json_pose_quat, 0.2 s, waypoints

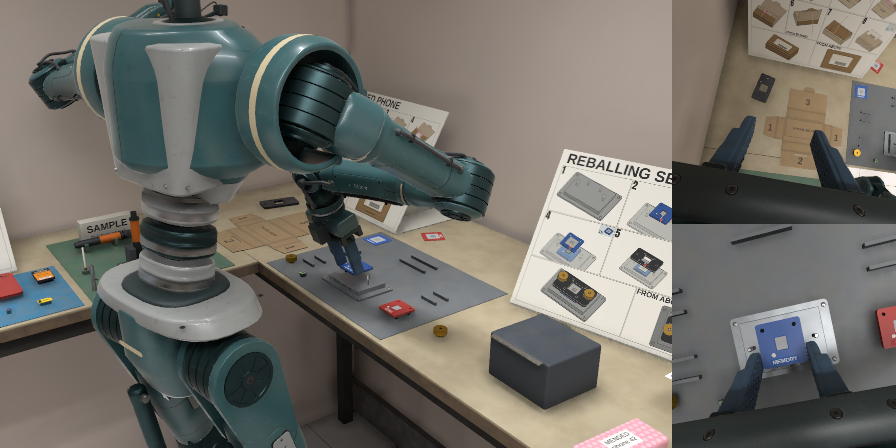R 341 -17 49, 33 -9 -94, -21 -98 2, 47. L 428 435 336, 48 -13 -86, -26 -97 0, 60. Base. Camera -632 -934 638, 67 65 -35, 69 -72 -2
{"right": {"position": [0.341, -0.017, 0.049], "rotation": [0.030, 0.980, -0.103, 0.170], "gripper": 0.047}, "left": {"position": [0.428, 0.435, 0.336], "rotation": [0.036, 0.957, -0.127, 0.258], "gripper": 0.060}, "base": [0.000, 0.000, 0.000]}

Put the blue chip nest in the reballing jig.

{"right": {"position": [0.340, -0.018, 0.043], "rotation": [0.030, 0.979, -0.103, 0.171], "gripper": 0.042}}
